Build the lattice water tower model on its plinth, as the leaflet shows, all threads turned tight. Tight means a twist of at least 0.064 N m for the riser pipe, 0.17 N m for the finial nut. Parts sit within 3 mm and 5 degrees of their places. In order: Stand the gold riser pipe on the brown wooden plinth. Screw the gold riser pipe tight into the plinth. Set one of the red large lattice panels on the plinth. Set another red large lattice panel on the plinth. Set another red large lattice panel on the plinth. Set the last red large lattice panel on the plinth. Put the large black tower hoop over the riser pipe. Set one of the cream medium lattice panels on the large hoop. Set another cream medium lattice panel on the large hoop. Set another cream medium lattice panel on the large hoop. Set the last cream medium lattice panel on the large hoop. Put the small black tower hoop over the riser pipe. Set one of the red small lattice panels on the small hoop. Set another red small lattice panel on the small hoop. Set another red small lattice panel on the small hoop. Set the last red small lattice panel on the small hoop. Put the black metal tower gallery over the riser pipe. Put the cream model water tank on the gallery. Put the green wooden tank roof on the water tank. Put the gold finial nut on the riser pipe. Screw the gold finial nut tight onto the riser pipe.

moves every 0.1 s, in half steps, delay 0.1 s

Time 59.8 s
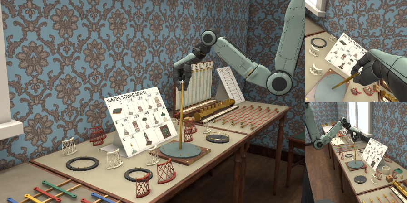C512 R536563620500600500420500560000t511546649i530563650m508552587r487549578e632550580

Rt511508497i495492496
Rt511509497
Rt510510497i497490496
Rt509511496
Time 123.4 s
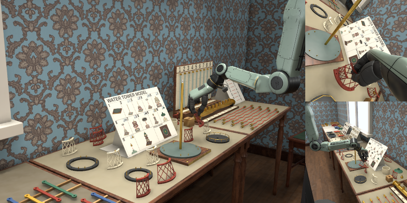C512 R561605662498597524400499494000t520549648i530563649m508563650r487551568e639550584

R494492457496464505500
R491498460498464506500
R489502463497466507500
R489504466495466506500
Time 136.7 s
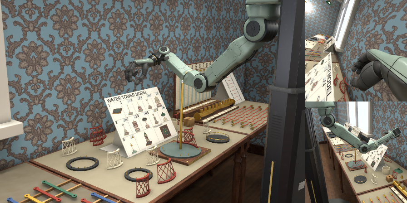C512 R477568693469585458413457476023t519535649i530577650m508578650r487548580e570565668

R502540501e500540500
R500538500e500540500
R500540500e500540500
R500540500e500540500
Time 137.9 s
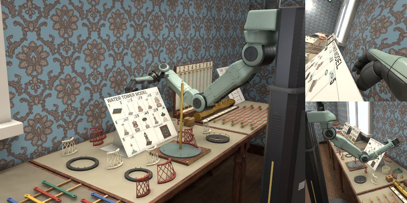C512 R477593693469585458413457476023t519535649i530577650m508578650r487548580e570591668

hold
hold
hold
R498514506493502502500
R496530515488504506500
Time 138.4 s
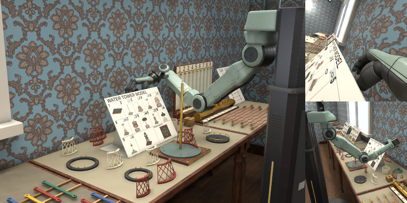C512 R477593693469585458413456476023t519535649i530577650m508578650r487548580e570592668

R493550531482506506500
R487566541481508505500
R483568540482508503500
R478564534486508502500
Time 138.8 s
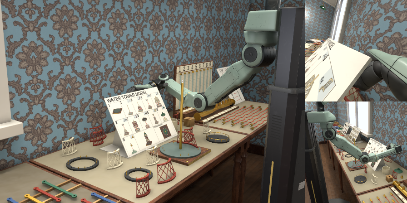C512 R474605700464577448414451487023t519535649i530577650m508578650r487548580e571591670

R473560527490510497500
R461554510495510493500
R453546491499510492500
R459532480502510491500
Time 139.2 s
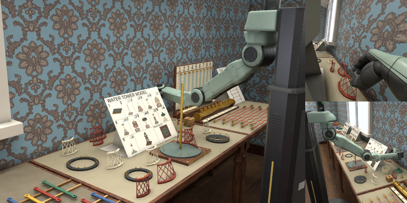C512 R467617703462574444412452496023t519535649i530577650m508578650r487548580e568585674

R471516479503508493500
R487504487
R498500496
hold
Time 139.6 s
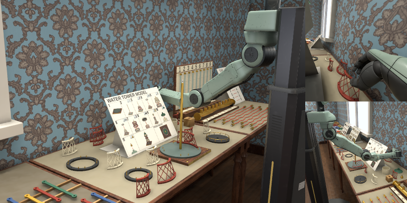C512 R462620700463576446410456499023t519535649i530577650m508578650r487548580e566586671

hold
R497516497
R494532495
R494536495
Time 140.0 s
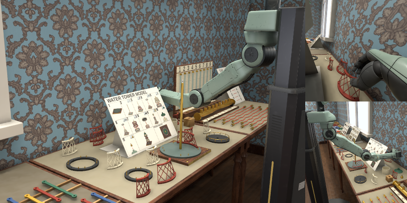C512 R462623700463576446410456499023t519535649i530577650m508578650r487548580e565586671

R495532496
R497518497
hold
hold
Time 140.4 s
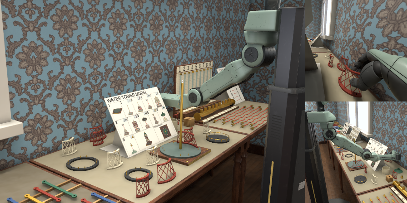C512 R461629699463576446410456499023t519535649i530577650m508578650r487548580e564585671

hold
Rt500502500i500497500m500499500
Rt500506500i500494500m500495500
Ri500494500
Rt500505500i500499499m500495500
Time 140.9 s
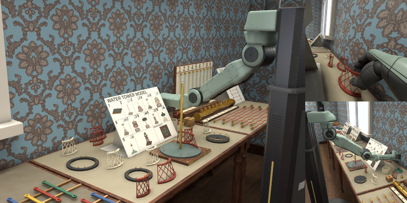C512 R461628699463576447410456499017t519538649i530574651m508575650r487548580e564585671

Rt500505500m500495500
Rt500505500m500495500
Rt500499500m500495500
Rt500498500i500501501m500495500
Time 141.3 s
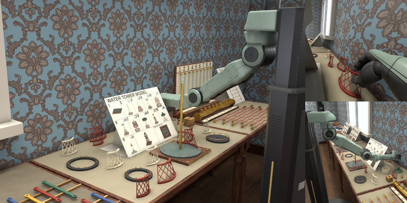C512 R461628699463576447410456499009t519543649i530574650m508569650r487548580e564585671

Ri500501500m500495500
Rt500502500m500500499
Rt501509498i500496499m500498499r500500498
Rt500502499i500499500m500499500r500501500
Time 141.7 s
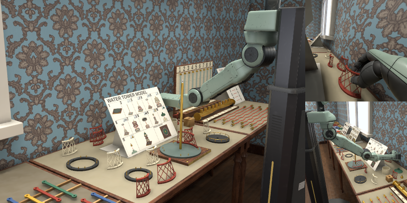C512 R461628699463576447410456499008t519542649i530575650m508565649r487548580e564585671

Ri500496500m500497501
Rt500504499i500499499m500500499r499500500
Rt501510498i499496499m500498498r500500496
Rt500507498i500499499m500500498
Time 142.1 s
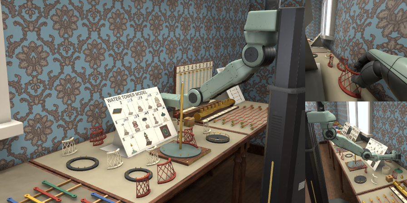C512 R461628699463576447410456499003t520545648i531573650m508563649r487549580e564585671

Ri500497499m500498499r500500496
Rt500506498i500496499m499497499r500500497
R500498500t500508498i499495499m499496499r500500497
R502484504m499496498r500501497
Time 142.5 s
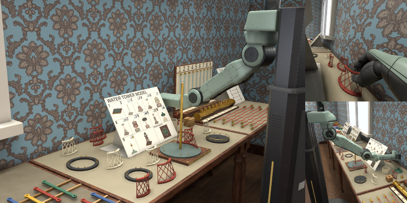C512 R461628699463576447410456499001t520548648i531572649m508563649r486549574e564585671

R503468505t500509497r500501497
R505462507502500501500i499496498m500496498r500501497
R505466507r500501497
R503480503t502509497i500495498m500495498r500501497
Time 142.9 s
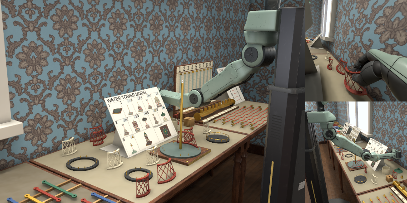C512 R461622700463576447410456499000t519550647i530571649m508562648r486550570e565586671

R500492500t502511497i500494499m500494498r500501498
Rt502513495m499494497r500501499
Ri499494498m499494497
R502498501t502513495i499493498m499493497
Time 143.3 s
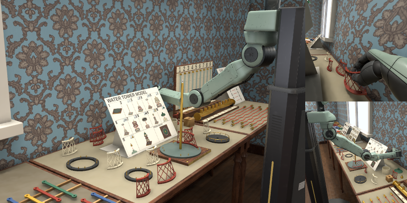C512 R462620701463576447410456499000t520550647i531571649m508562649r486551568e565586671

R509490515
R519482528502500501500
R531466538506502505500
R540450543512504510500
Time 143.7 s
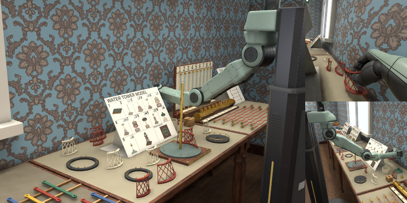C512 R464617705462577448411455499000t520550647i531570649m508561649r486552568e566585673

R544436538518506512500
R544428528518506512500
R542426515517506514500
R540424504516508515500
